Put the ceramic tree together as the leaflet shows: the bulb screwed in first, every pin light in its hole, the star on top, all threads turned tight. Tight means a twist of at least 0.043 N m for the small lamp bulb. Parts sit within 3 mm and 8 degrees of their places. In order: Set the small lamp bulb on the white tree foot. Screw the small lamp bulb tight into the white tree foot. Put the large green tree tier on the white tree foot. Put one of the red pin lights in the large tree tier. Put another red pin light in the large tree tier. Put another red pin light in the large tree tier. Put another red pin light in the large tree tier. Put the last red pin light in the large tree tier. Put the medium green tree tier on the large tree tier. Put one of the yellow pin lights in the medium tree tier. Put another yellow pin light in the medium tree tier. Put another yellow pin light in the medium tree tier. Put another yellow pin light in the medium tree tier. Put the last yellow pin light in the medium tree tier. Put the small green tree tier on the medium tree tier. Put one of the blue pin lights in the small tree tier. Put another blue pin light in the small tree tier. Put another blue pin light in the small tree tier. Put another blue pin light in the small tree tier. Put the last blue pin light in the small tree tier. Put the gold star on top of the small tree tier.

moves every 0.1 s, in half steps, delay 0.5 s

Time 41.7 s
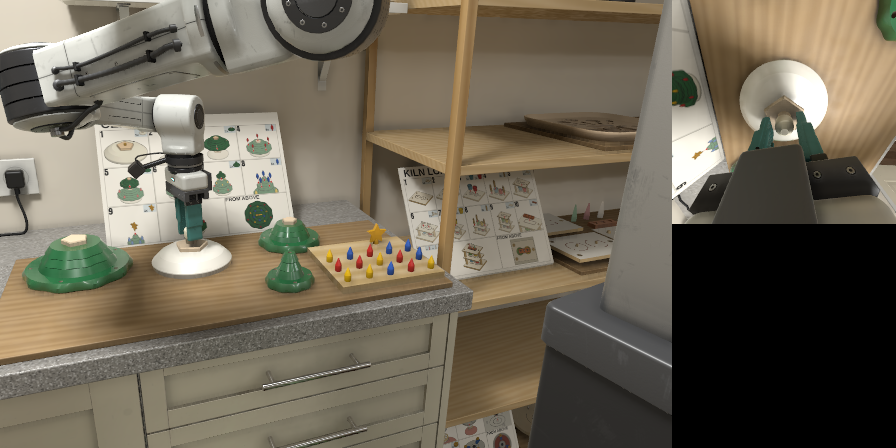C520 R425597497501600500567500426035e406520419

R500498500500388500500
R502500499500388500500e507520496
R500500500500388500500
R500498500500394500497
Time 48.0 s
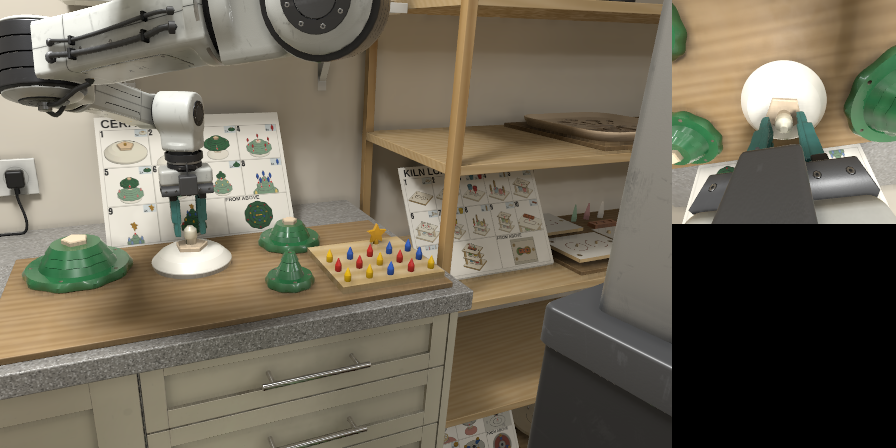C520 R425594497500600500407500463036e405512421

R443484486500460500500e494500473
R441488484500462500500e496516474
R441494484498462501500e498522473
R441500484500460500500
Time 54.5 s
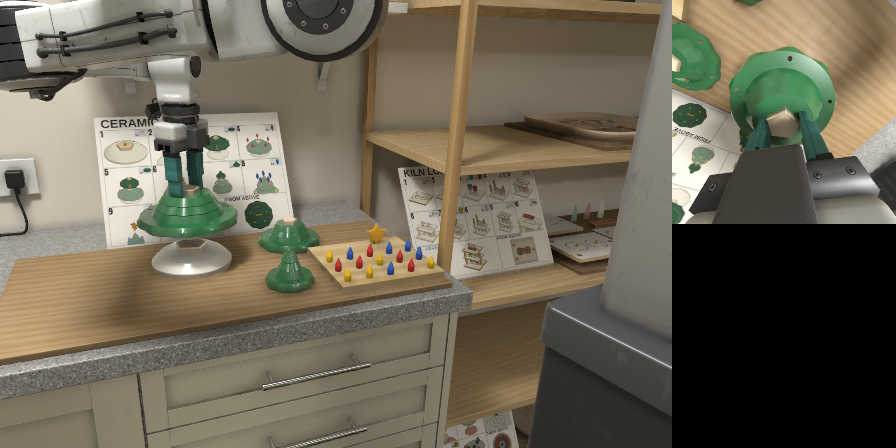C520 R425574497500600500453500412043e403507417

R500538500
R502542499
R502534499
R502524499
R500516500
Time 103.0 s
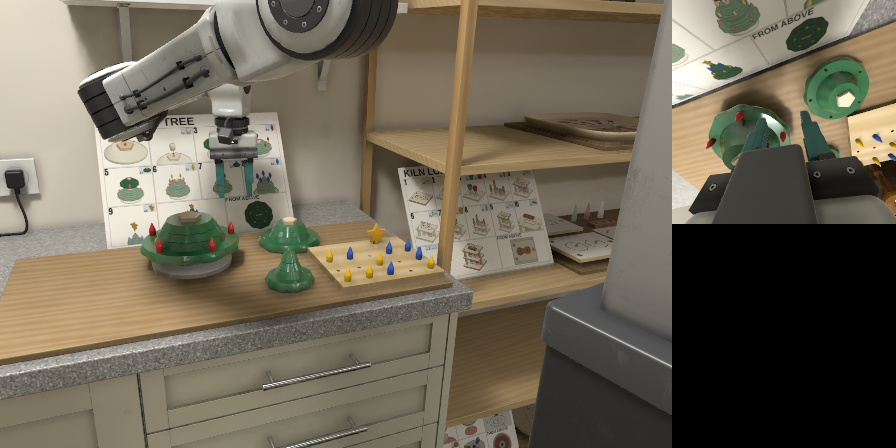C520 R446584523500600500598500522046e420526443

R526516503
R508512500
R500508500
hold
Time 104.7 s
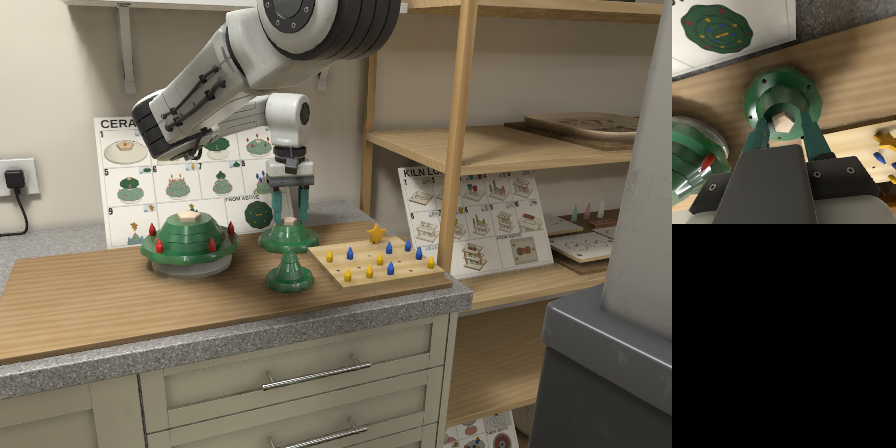C520 R472599527500600500595500530046e434535454

hold
hold
hold
hold
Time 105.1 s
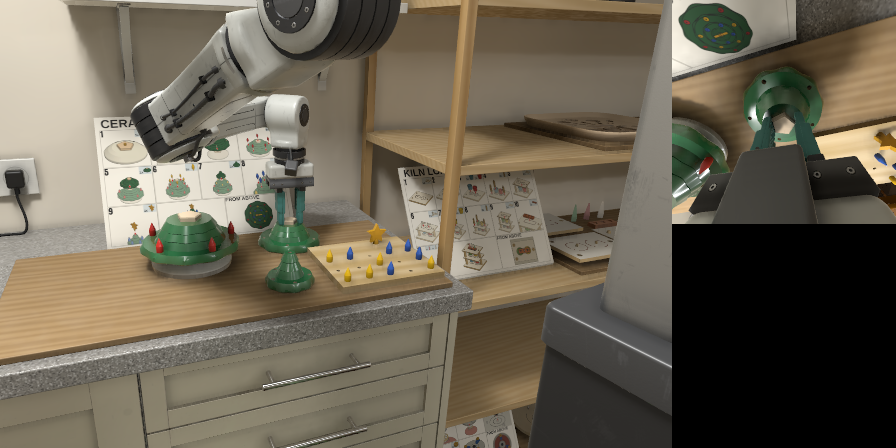C520 R472599527500600500595500530031e434535453

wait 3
R500496500
hold
hold
R500486500
R499472498
R492456494
R480444489500498500500e474472491
R463432480498496501500e463466482
R447424470500494500500e456468472
R438426462500494500500e452472458
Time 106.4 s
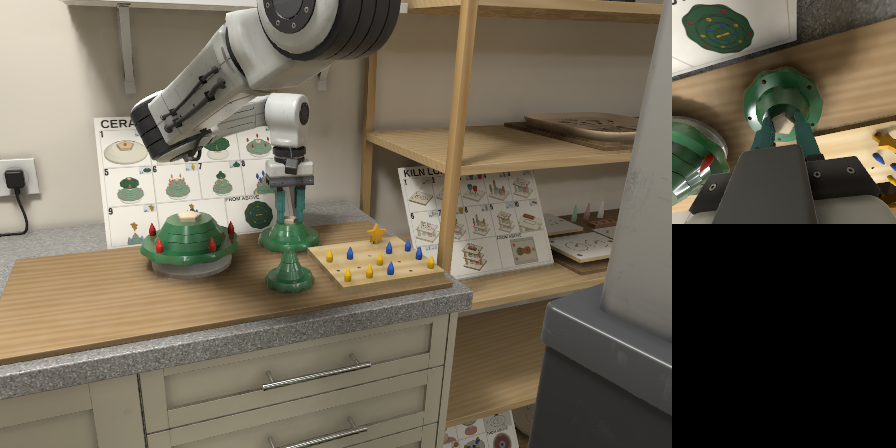C520 R472598527500600500595500531030e434535453

R430434456500494500500e452474452
R425446452498494501500e452478446
R420456449500492500500e454484439
R417466446500492500500e456488432
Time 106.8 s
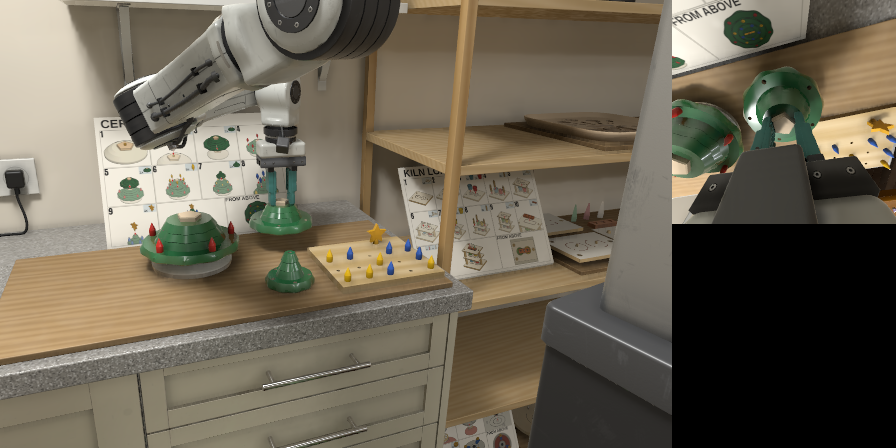C520 R466586524500600500595500533030e429530451

R414474445500494500500e462492430
R416482444498494501500e466492431
R422488449500494500500e472492435
R437494458500496500500e480494448
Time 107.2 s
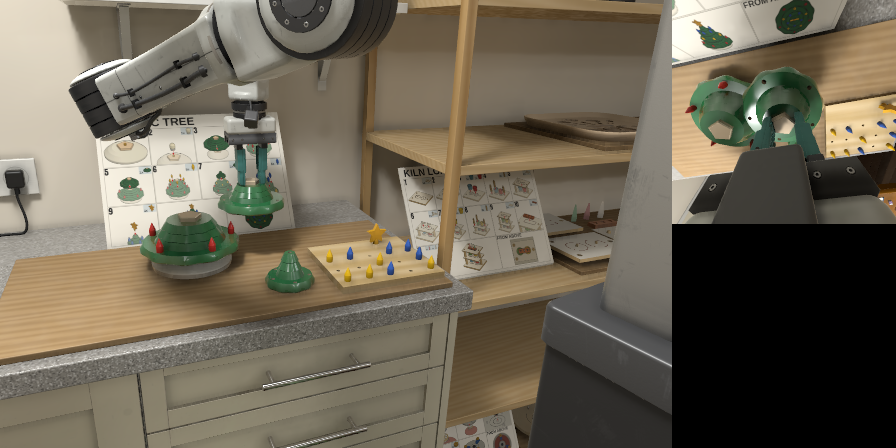C520 R451573514500600500593500537030e418525441

R456498472500498500500
R479504486
R493508496
R500506500
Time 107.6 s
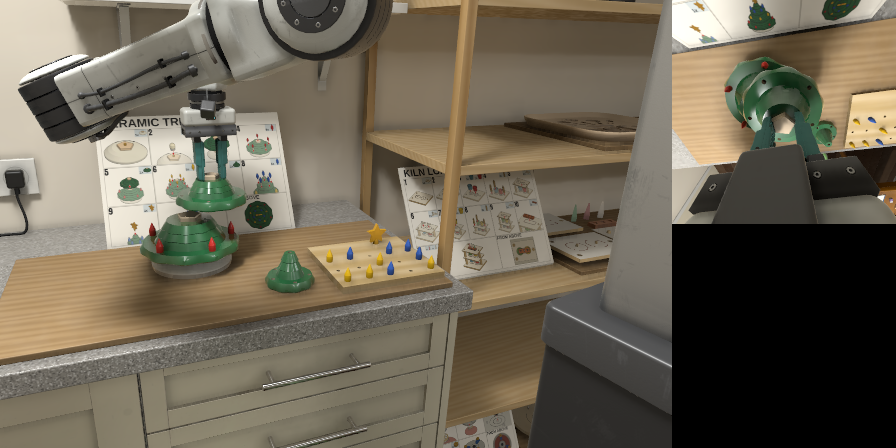C520 R436569504500600500591500541030e410523427

hold
hold
hold
R502504499500498500500
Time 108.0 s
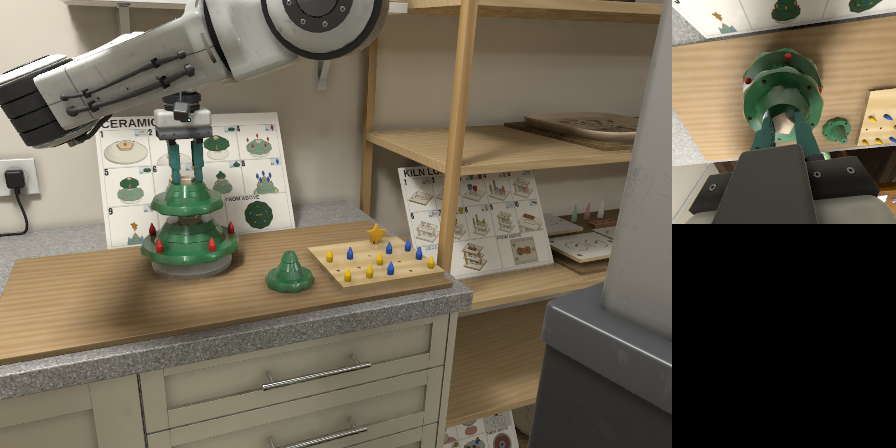C520 R426569498500600500590500543030e407523418

R501514498
R501516498
R499514498
R500512500
R500512500
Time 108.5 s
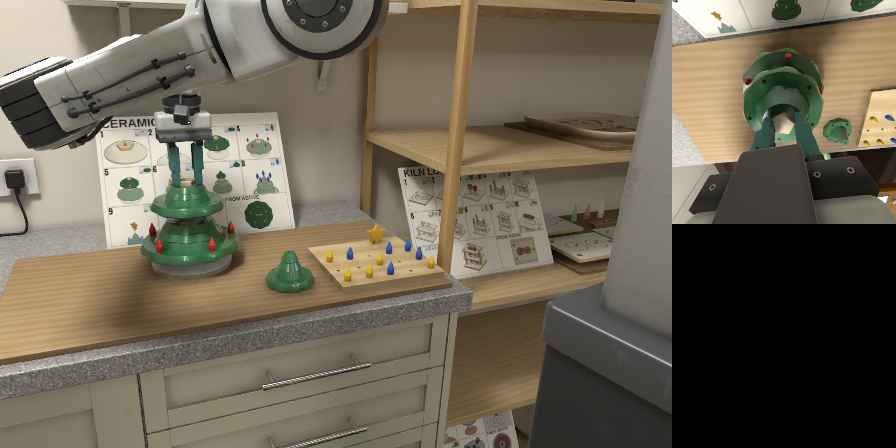C520 R426570498500600500590500543030e407524418

hold
R500500500
hold
hold
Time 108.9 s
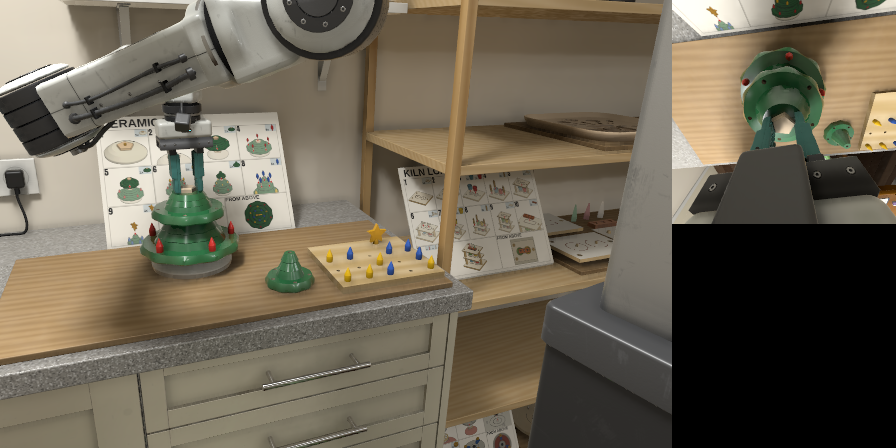C520 R426574497500600500590500544030e408526417

R502500499500500500511
hold
hold
hold
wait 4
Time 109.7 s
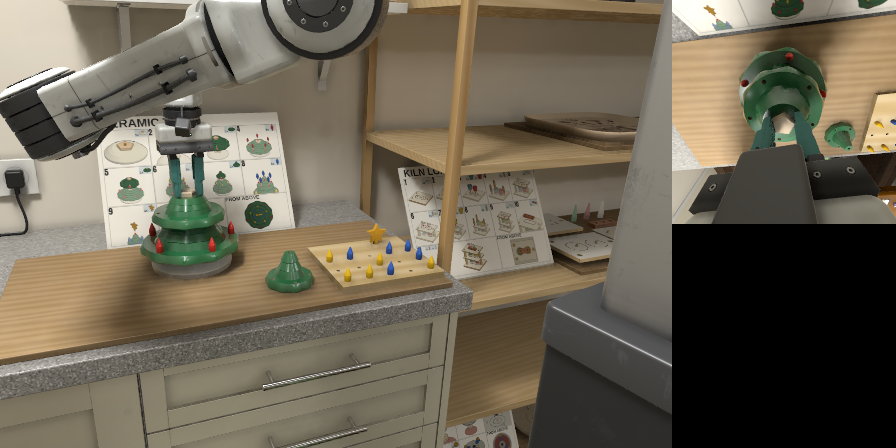C520 R426576497500600500590500544030e408527417

R500484500
R502470499
R514468498
R530478497498498501484e497484509
R560486497e494472516
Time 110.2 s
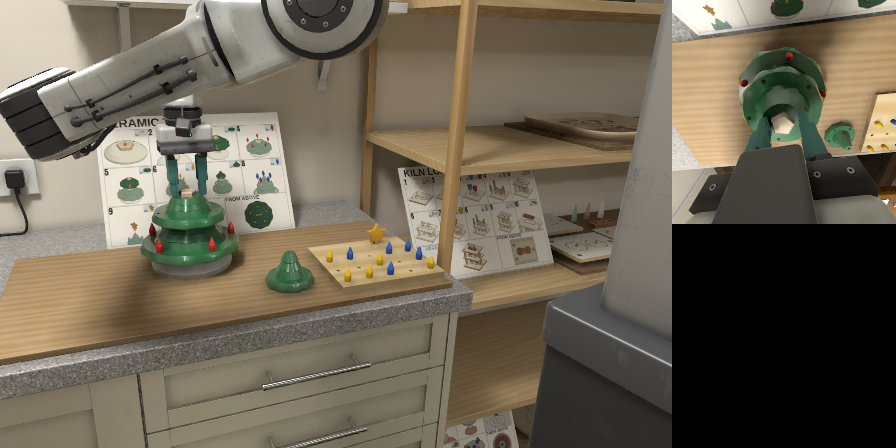C520 R426576497500600500590500544041e408527417

R582494496500496500500e501482525
R598502493500496500500e511504528
R605510493500494500500e517514537
R607514495500494500500e513494542
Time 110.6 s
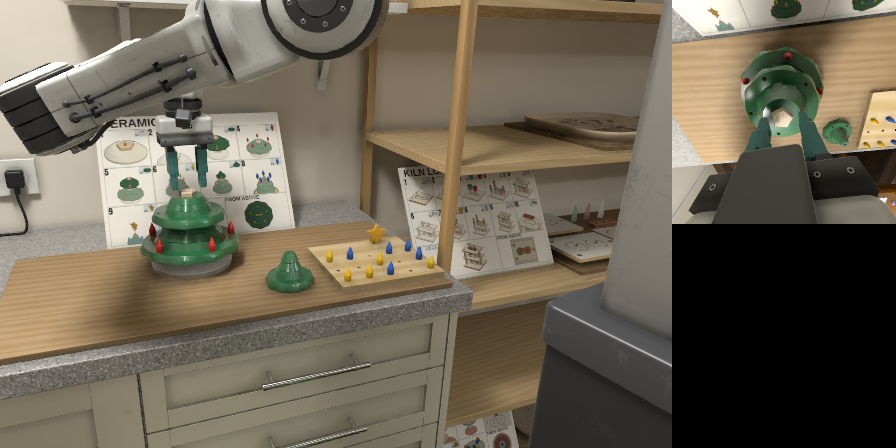C520 R427571497500600500590500544041e408525418

R608518492499496498500e519496549
R606520493499496498500e525510549
R606526493499494498500
R605526493500494500500
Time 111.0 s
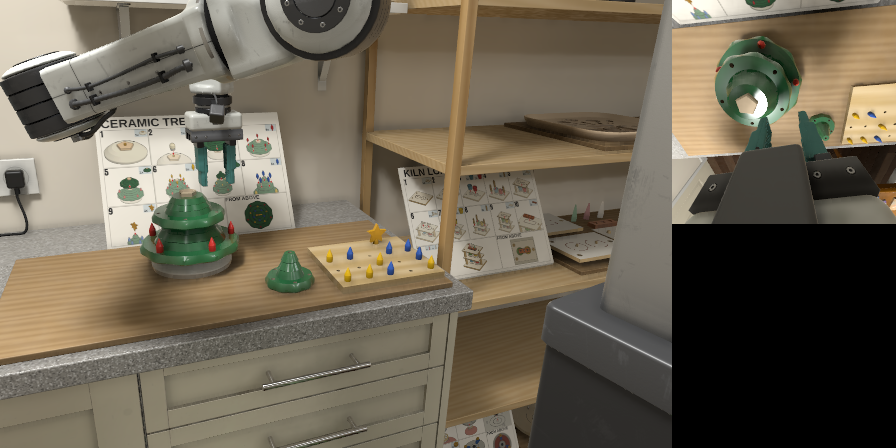C520 R442570496500600500589500546036e408522422

R605528493500496500500
R605528493500496500500
R605530493499494498500e554528555
R605530493
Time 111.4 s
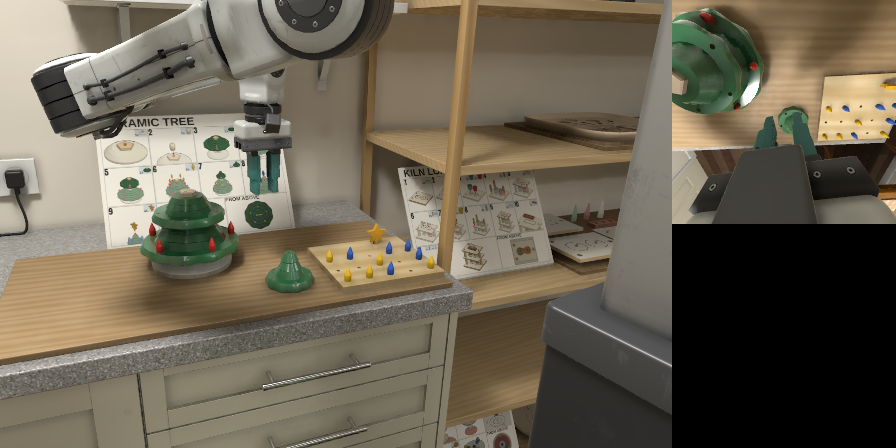C520 R462573495500600500587500549025e412523432

R605532493502496499500
R603532494502494499500
R602530492500494500500
R604530491500496500500e577522548
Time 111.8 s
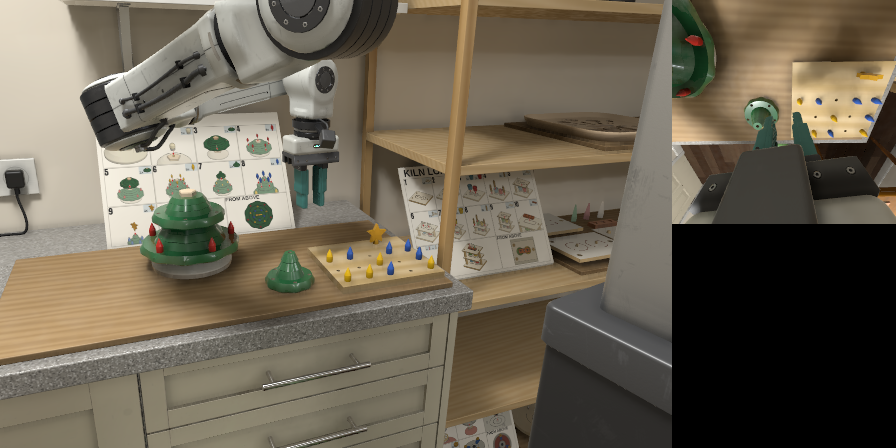C520 R484579494500600500585501552025e422530444

R605530493500496500500e578518545
R600528493500494500500e581520538
R594526494e578518531
R577522493501496498500e563514521
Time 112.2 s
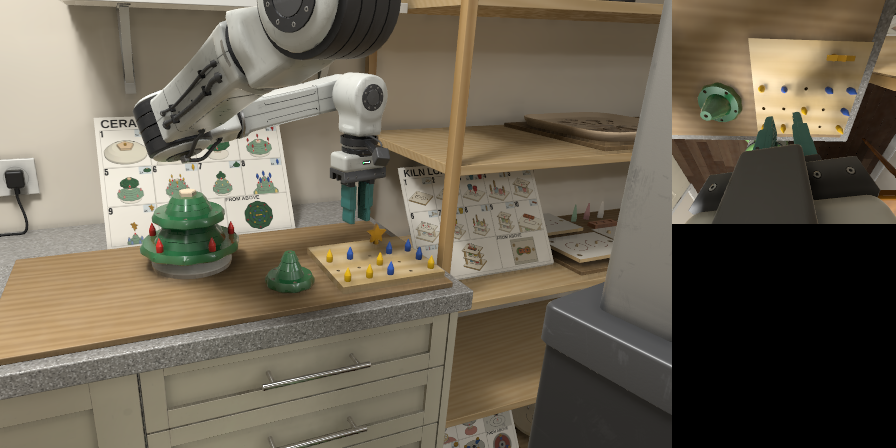C520 R509586492500600500583500556025e436536455

R555518496
R527516498
R508514500
R500508500500500500500
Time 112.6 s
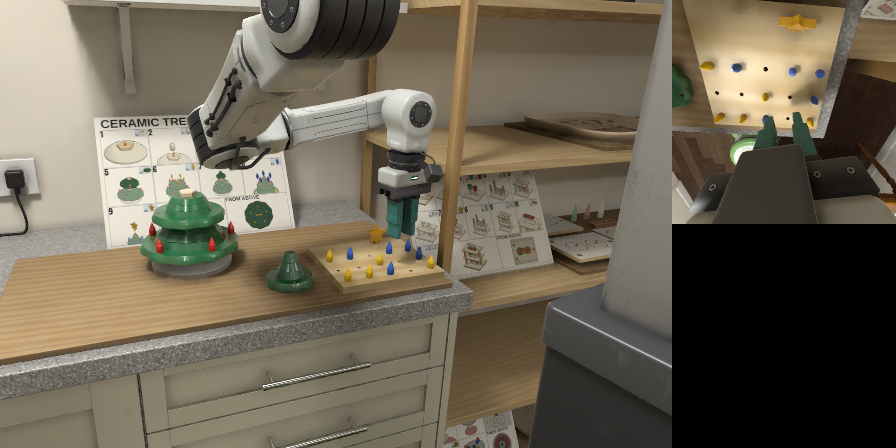C520 R531593491499600499581501559025e453541464

hold
hold
R500498500
hold
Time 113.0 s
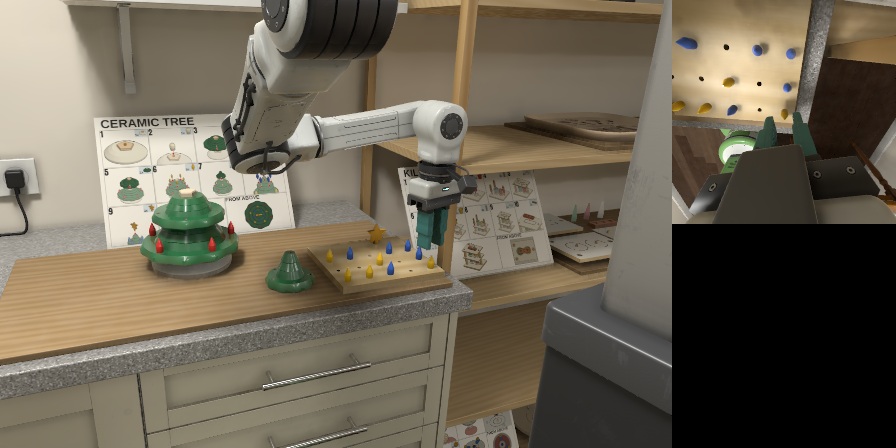C520 R543597490500600500580500561025e463543467

R500508500
R499524498
R498536499
R499536498
R500528500500500500497
R500514500
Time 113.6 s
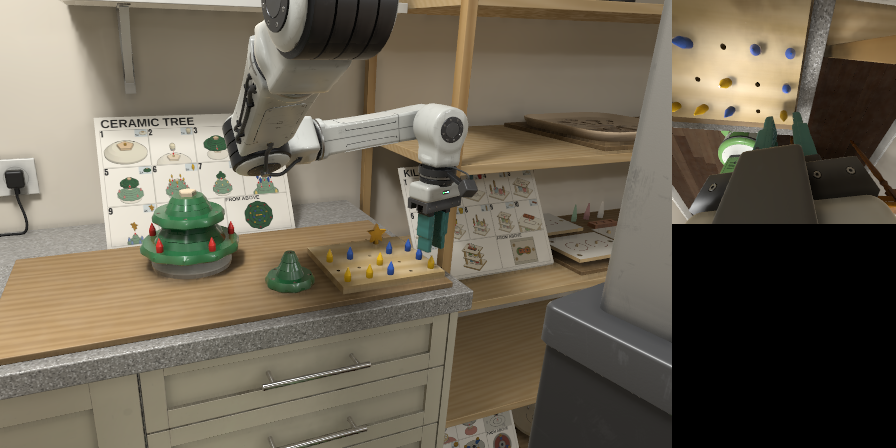C520 R543598490500600500580500561025e463544467

R500504500
R500500500500500500497
R500500500500500500497
hold
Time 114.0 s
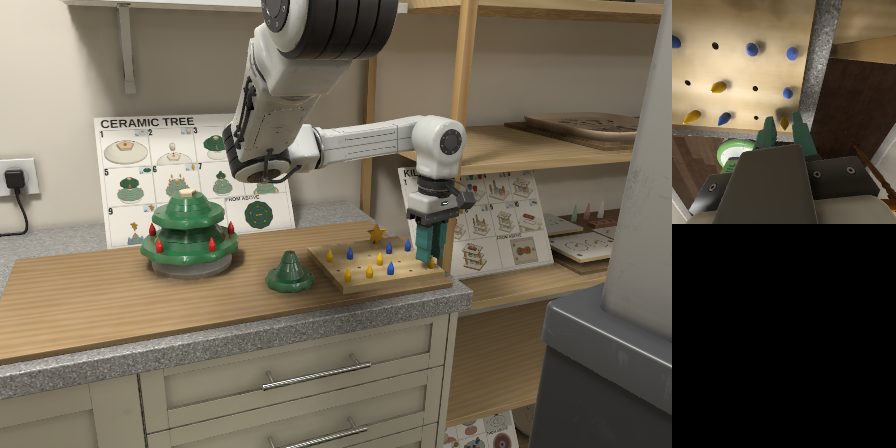C520 R543604490500600500580500561025e464546465

R500500500500500500497
hold
R500498500500500500497
hold
